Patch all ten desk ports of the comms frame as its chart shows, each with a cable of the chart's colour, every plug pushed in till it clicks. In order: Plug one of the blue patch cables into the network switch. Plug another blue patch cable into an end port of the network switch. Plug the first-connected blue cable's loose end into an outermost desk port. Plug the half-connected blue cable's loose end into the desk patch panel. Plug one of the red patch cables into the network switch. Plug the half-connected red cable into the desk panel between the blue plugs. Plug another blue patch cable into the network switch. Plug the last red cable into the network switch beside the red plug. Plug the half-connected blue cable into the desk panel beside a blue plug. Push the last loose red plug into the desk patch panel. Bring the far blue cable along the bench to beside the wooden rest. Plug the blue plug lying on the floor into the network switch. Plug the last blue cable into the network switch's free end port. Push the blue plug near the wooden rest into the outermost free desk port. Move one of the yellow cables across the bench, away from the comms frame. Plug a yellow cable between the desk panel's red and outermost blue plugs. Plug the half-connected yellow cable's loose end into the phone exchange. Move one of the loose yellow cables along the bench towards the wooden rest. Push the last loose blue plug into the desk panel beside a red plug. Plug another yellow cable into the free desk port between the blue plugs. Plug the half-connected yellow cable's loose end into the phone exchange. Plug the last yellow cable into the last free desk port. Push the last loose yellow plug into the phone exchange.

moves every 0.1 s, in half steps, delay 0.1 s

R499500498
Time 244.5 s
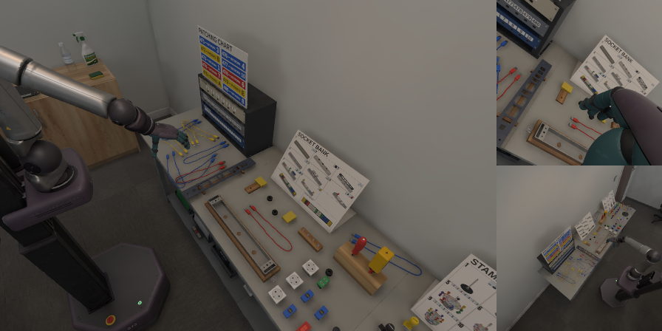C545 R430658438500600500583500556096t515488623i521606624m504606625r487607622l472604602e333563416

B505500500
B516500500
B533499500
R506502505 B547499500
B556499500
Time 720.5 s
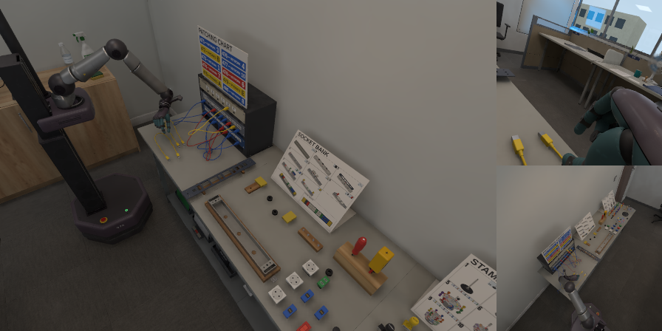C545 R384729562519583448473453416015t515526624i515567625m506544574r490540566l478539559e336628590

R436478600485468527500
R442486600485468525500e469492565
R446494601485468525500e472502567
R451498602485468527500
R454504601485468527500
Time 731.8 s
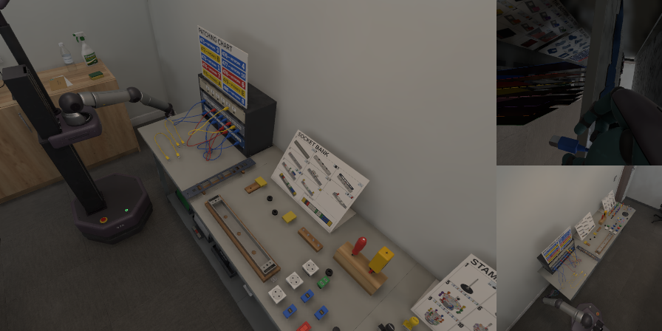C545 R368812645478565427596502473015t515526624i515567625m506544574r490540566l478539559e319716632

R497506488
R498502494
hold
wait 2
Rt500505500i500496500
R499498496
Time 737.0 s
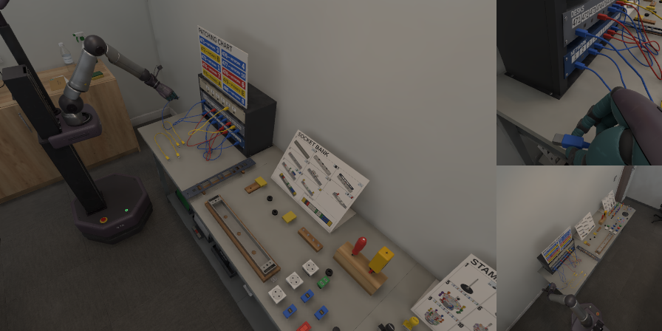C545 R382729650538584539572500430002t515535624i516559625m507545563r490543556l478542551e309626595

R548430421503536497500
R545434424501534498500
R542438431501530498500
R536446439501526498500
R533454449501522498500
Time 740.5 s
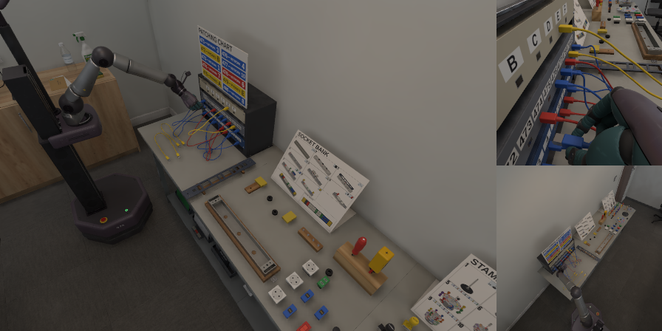C545 R435717602555579525547495412002t515535624i516559625m507545563r490543556l478542551e322633579

R517514516
R511506509
R504502505
hold
hold
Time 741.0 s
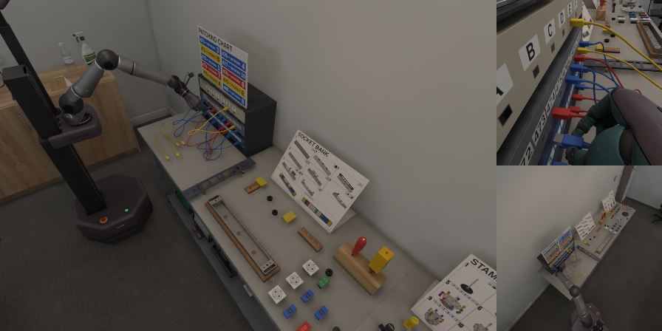C545 R438720605555579525548494412002t515535624i516559625m507545563r490543556l478542551e326638581

hold
hold
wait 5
R503496503
R507496508
R510496512500498500500
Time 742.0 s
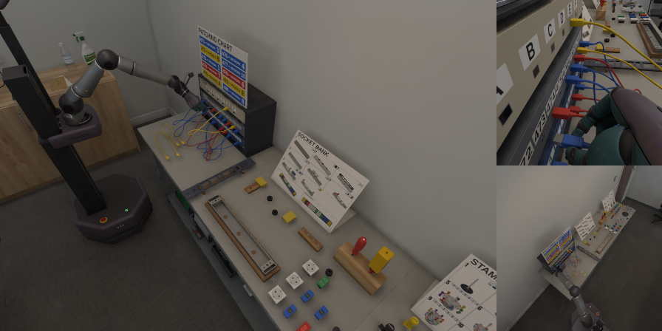C545 R438720605556579525548494412002t515535624i516559625m507545563r490543556l478542551e326638581

R512498511
R510498507
R508498506
R505498503
R501498502
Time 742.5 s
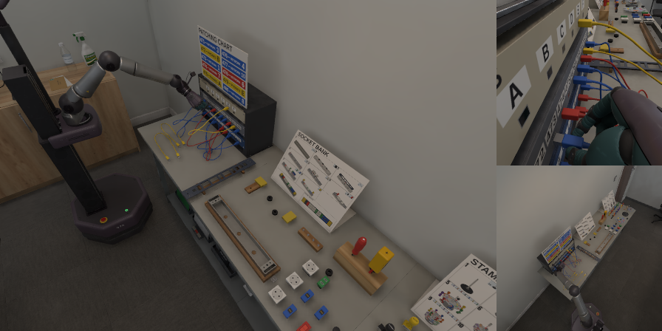C545 R441720607555579526548495413002t515535624i516559625m507545563r490543556l478542551e328640582

hold
hold
Rt503524491i504478491m500500501r500500501
Rt505531485i506470485
Rt505532485
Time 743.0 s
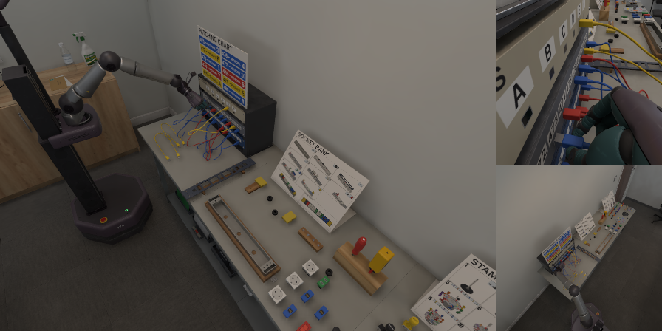C545 R441720607555579526548494413002t514535624i516559625m507545563r490543556l478542551e328640582

R500498500
R502498501i506469484m500500499r500500499
R506498505
R507498508
R508500512
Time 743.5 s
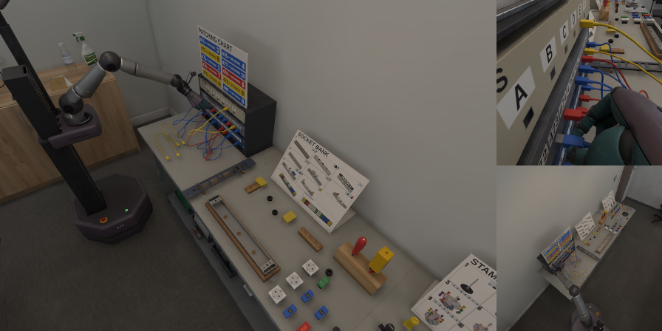C545 R442720607555579525548494413001t514536624i516559625m507545563r490543556l478542551e328640582

R508500514
R509500516
R509498516
R509500518
R512500521
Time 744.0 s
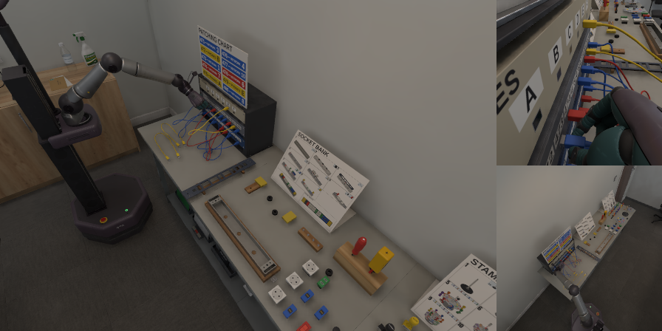C545 R443720608555580525548494412000t511537624i516559625m507545562r490543556l478542551e329642583

R511500524t510529486
R511500522
Rt509529487
hold
hold
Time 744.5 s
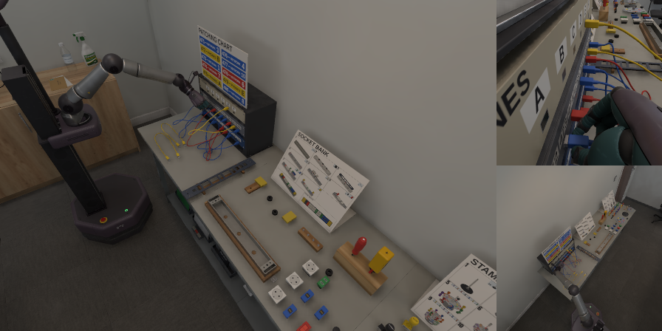C545 R444720609555580524547494412000t508539622i516560626m507545562r490543556l478542551e330644583

hold
R504500507500498500500t508521491i504474489
R499500498t503507498i501491497
R490500488502496501500t500499500i499501500
R479500479507492502500t500496500i498503499
R471500471509490504500t500495500i499504499
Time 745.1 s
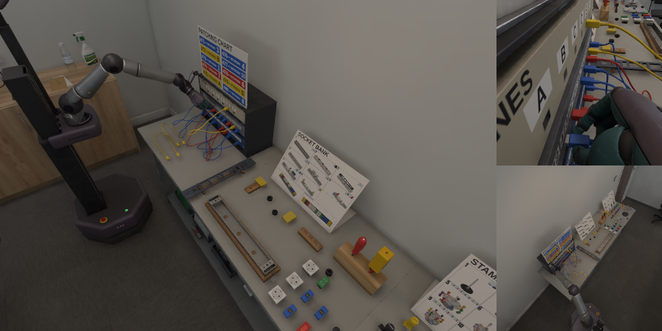C545 R444720609555580525548495412000t507539622i516563626m507545562r490543556l478542551e330643583

R466498468509488502500t503489501i499506499m500499505r500498504l500498504
R475496478t505491502i499504500m500499506r500499504l500499503
R486498489502496501500t506494501i500501500m500500506r500498507l501498505
Rt504498501i500498500m500500502l501500503
Rm500500502r500500503l500500503
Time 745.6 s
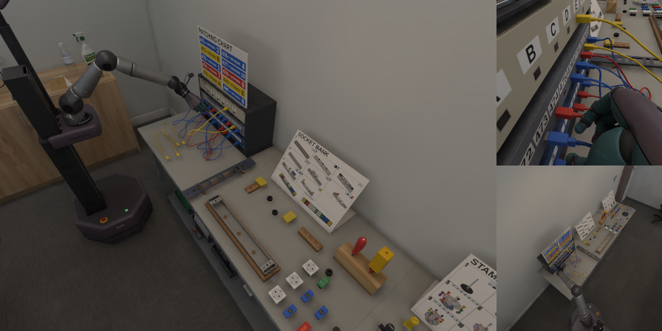C545 R439720604552579532553500415014t512528624i515569625m507544568r490541561l478540555e326637577

Rm500500502r500500502l500500502
R498498499t501505500i500496500m499499505r500500503l501499503
Ri500496500l501499502
R498500499t501505500i501495500r500500501
Rt500504500i500495500
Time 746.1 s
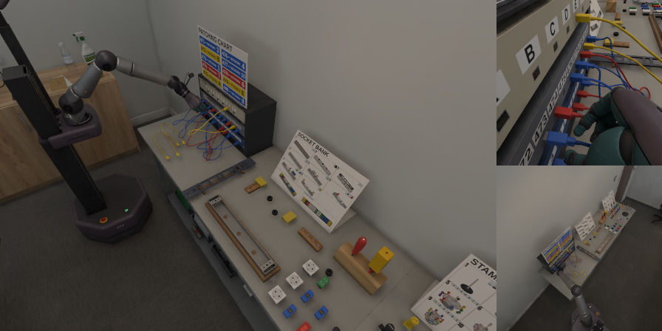C545 R439720604551580532553500415007t515531624i515564625m506543573r490540566l479539559e326637577

Rt500504500i500495500
Rt500504500i500495500
Rt500504500i501495500
R502498501t500504500i501495500
R506498505t500504500i501495500
